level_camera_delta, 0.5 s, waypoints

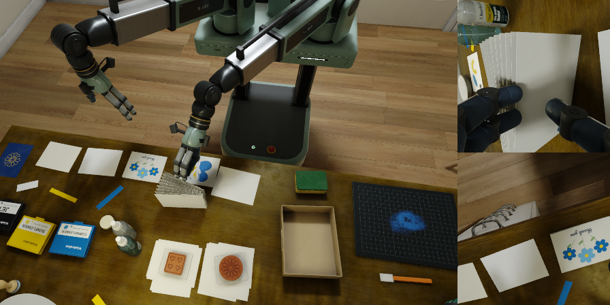R -401 698 572, 0 100 0, 90 0 -44, 126, tips 0 -75 146, 12 74 147, -12 74 147. L -172 786 380, -33 67 -66, 30 74 60, 19, tips 0 19 145, 12 -18 146, -12 -18 146. Camera 1642, -5 87 49, 100 5 0

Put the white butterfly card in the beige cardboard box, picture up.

L503497506503495491501t500500500i500500500m500500500
